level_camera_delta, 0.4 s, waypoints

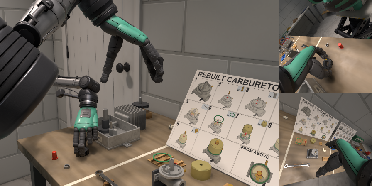R -19 110 587, 0 100 0, 97 0 24, 96, tips 15 -12 123, 21 106 124, 4 106 125, -13 107 122, -28 104 102. L -188 399 815, -1 100 -1, -4 1 100, 51, tips 15 -14 124, 24 -80 125, 7 -80 125, -10 -40 66, -21 -39 60. Base. Camera 419, 0 24 97, 100 -1 0

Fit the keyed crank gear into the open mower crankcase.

R500500500 L500504500500500500494t500495500i500505500m500505500r499500500l500500500 B500500500
